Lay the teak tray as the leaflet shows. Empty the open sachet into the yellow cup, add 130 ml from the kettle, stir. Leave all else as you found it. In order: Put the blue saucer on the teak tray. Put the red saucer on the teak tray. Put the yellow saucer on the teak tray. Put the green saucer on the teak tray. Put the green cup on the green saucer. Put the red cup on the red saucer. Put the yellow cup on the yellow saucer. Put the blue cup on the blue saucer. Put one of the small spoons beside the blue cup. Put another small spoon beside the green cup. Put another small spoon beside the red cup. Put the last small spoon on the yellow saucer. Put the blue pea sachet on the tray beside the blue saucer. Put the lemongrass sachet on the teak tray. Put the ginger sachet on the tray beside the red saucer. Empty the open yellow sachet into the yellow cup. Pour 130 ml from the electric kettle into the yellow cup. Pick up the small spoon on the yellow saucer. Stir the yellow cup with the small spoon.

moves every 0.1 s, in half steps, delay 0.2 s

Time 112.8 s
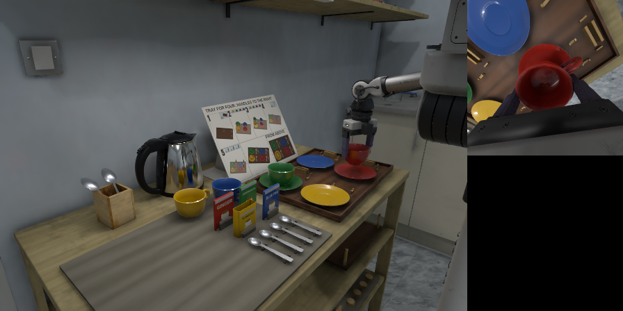C519 R611592507500600500594500534091e660510435

R501528498
R501522498
R501518498
R500516500
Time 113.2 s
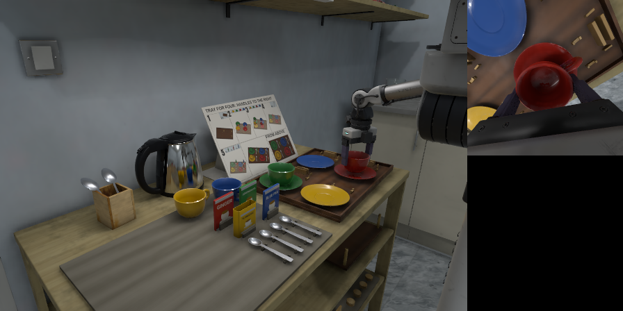C519 R611599507500600500594500534091e660513435

hold
R500502500
hold
hold
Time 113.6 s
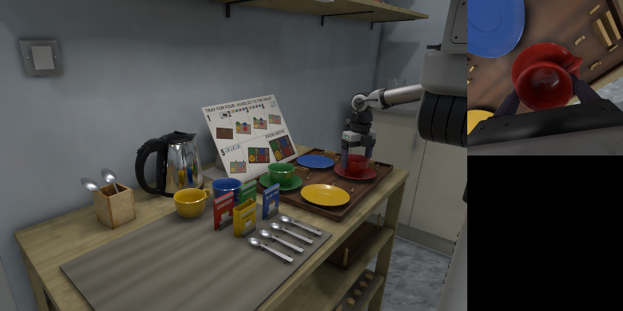C519 R611602507500600500594500534091e660515436

R502500501500500500519
hold
hold
hold
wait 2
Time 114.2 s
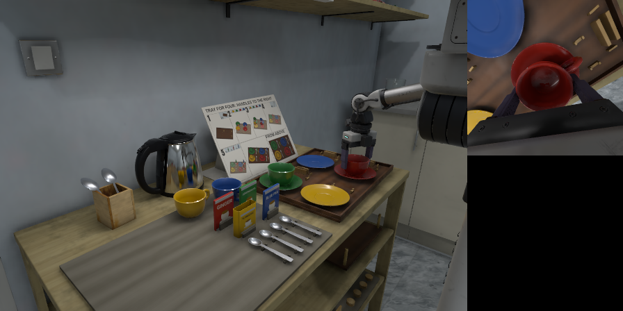C519 R612602507500600500594500534101e660515436

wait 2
R500480500
R498458499
R491432495500496500500
R477422489500488500500
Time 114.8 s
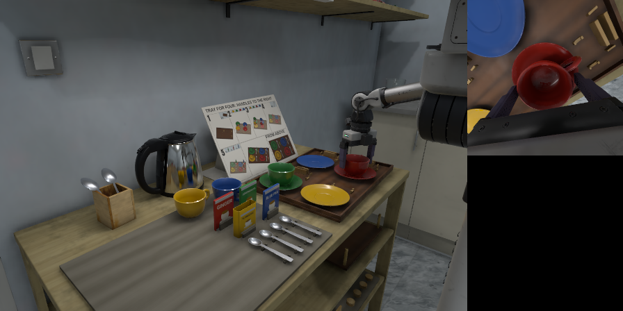C519 R612599507500600500594500534110e660514436

R447428476498474499500
R419448464498462499500e485478510
R401470456497456501500e476490521
R396486456499458502500
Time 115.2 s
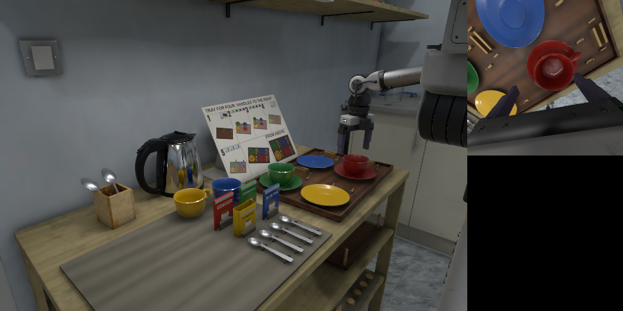C519 R604585504500600500589500545110e659506434

R395494455500460500500
R394498452500460500500
R394500452500460500500
R394500452499460502500
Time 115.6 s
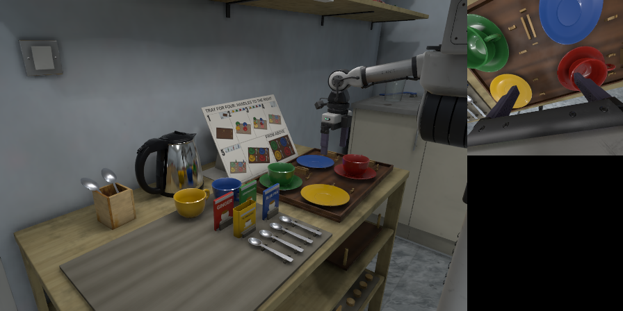C519 R583582495500600500572500569110e654504439

R395500455499460502500
R396500453500460500500
R394500452500460500500
R394500452500460500500
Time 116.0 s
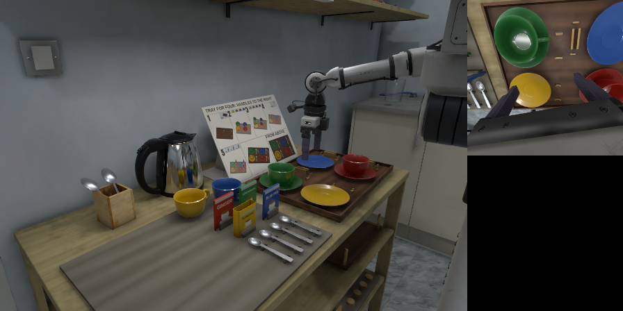C519 R562582485500600500550500587110e643504447

R393500454499460502500
R395500455499460502500
R395498455499460502500
R396500453500460500500
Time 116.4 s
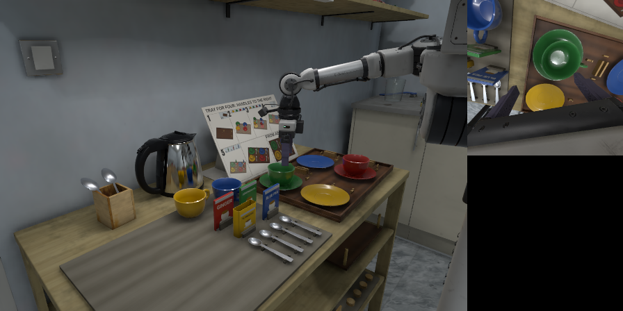C519 R540582475500600500523500597110e628505455

R394500452500460500500
R394500452500460500500
R394500452499460502500
R396500453501462503500
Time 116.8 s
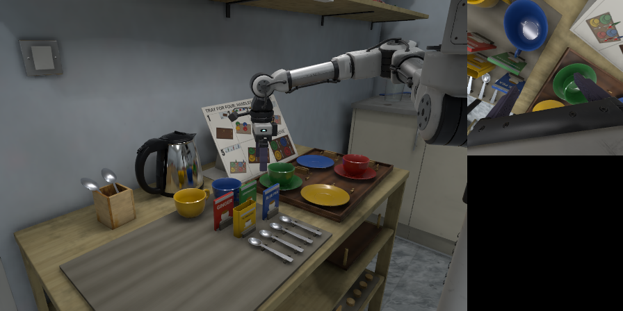C519 R518582465501600500495500600110e609506461

R395500455502462501500
R393500454500460500500
R394506452500458500500
R396510453499458502500
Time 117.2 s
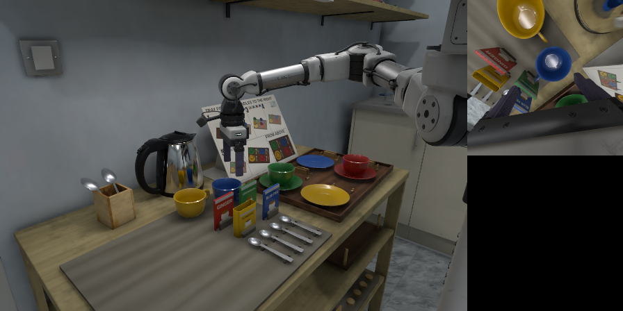C519 R497582456500600500468500595110e588509463

R402518457501458503500
R413522463501462503500
R434524471502470501500
R456520481500478500500
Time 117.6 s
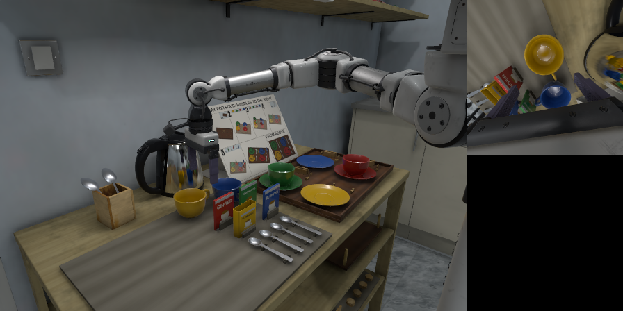C519 R476585447500600500441501581110e567513459

R478512490
hold
R500500500
hold
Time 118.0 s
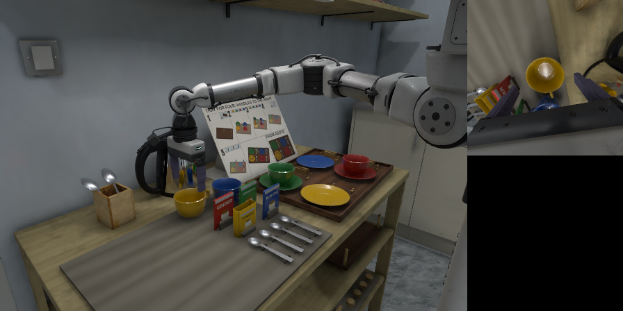C519 R468588443501600500431501573110e557516456

hold
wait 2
R502514501
R505530503
R505542503
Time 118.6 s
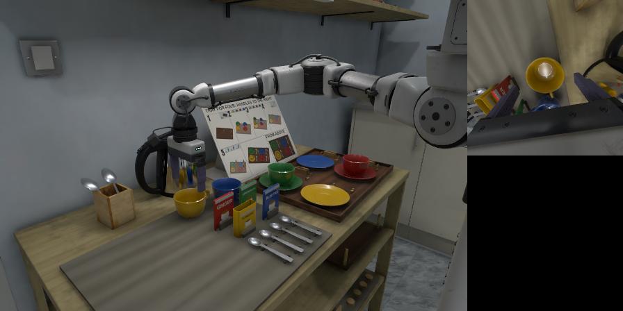C519 R468588443500600500431500573110e557516456

R502546504
R502546501
R500544500
R500538500
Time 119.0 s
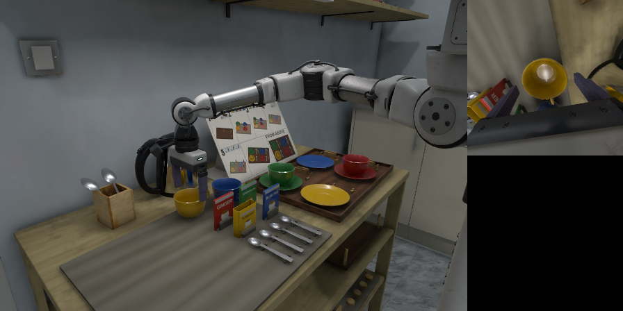C519 R469597444500600500432500573110e557520456

R500532500
R500520500
hold
hold
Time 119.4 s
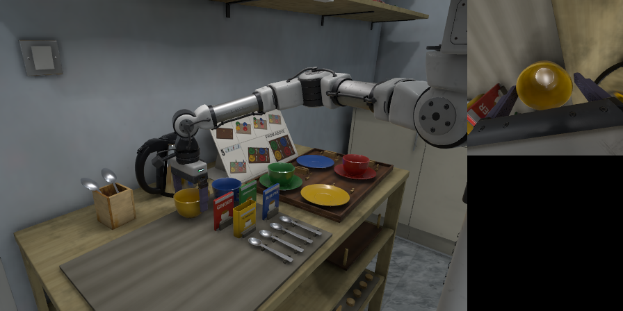C519 R469604444500600500431501573110e556524456

R500500500500500500460
R500500500500500500460
R500500500500500500460
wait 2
R500498500500500500460
R500500500500500500490
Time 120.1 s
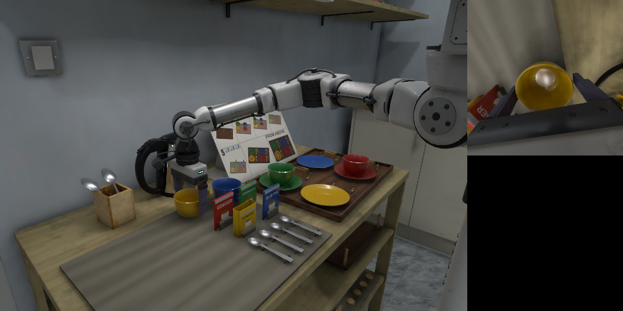C519 R469605444500600500431500573098e556524456

R500500500500500500490
R500500500500500500490
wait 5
R500480500
R500458500
R500432500
R503416502
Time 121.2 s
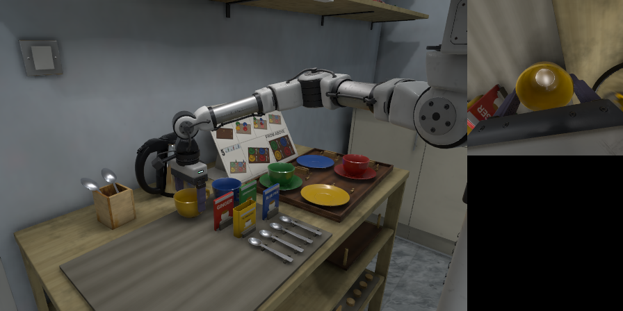C519 R469604444501600500431501573090e556524456

R511402509
R524404519500498500500
R548426540
R571456560
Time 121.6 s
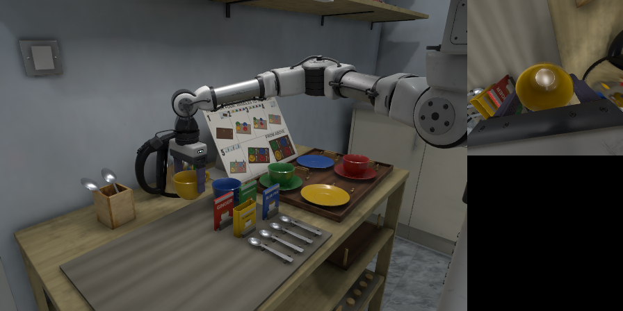C519 R470588444500600500431500573090e558516456

R585482573
R587492574500498500500
R589496570
R591498567
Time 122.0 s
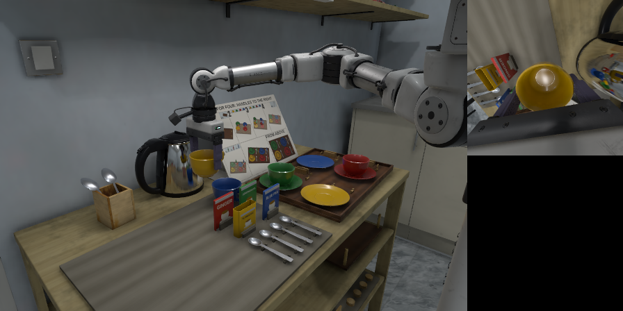C519 R483577455500600500431500572090e572510460

R595500563
R600500554e596504503
R606500541500498500500
R609500527
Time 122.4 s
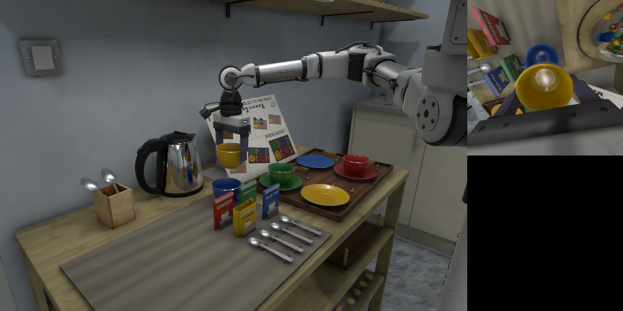C519 R501577469500600500430500572090e591509463

R611498512
R611498500
R612500487499498497500
R612500475
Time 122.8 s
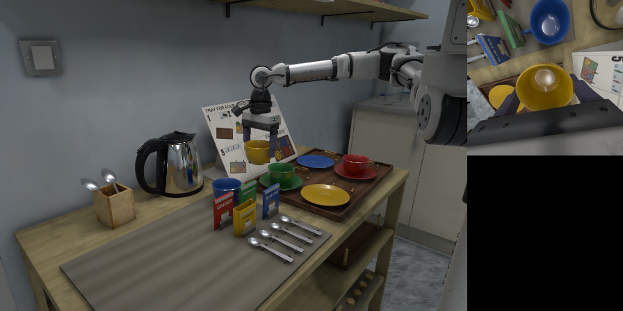C519 R523577475499600500429499571090e612509461

R610500467
R608502461
R605510459500498500500
R601522462
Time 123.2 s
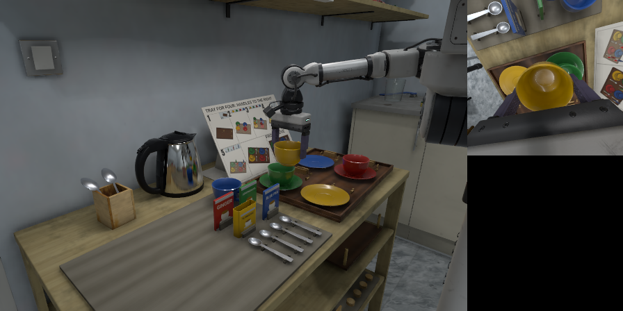C519 R546577471500600500429500570090e634507453

R585542469
R566556474498500499500
R539556485
R517542494
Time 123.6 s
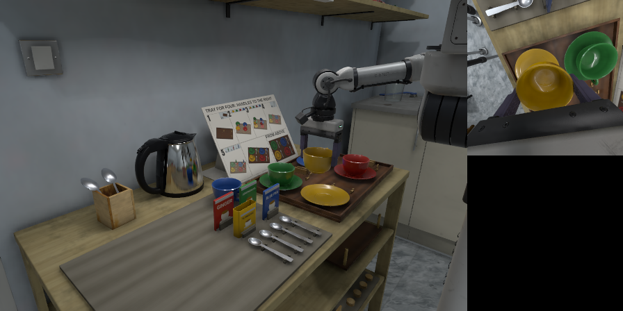C519 R566581463499600500428499569090e653508441

R504522498
R500508500
hold
hold
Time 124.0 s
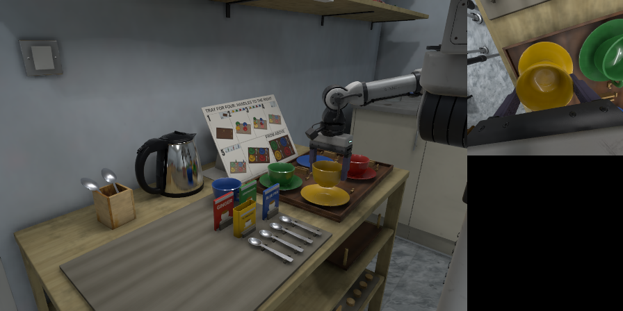C519 R571590461500600500428500570090e657512438

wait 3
R498512499
R498526499
R498536499
R499536502
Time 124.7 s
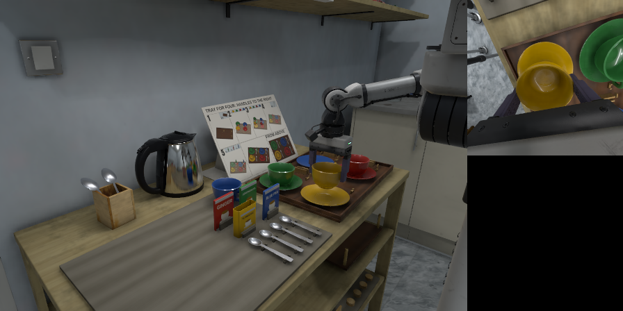C519 R571592461500600500428500569090e656513439

R500530500
R500522500
R500518500
R500516500
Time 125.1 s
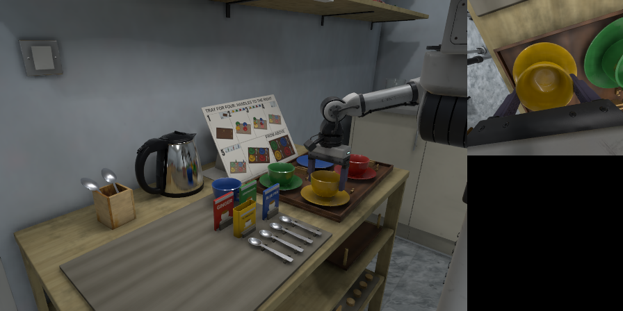C519 R571599461500600500428500569090e655517440

hold
hold
hold
R498500499500500500520
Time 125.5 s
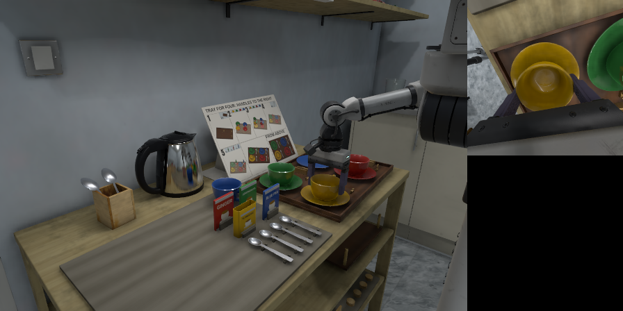C519 R571602461500600500428500569090e655518440

hold
hold
hold
hold
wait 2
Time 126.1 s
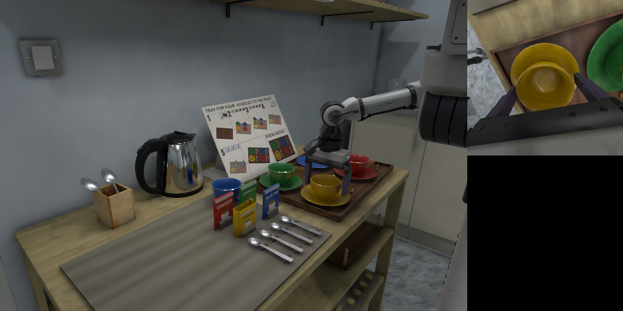C519 R570602461500600500428500569110e655518441

hold
R502482501
R502460501
R502434501e506470490
R500422500
R500430500
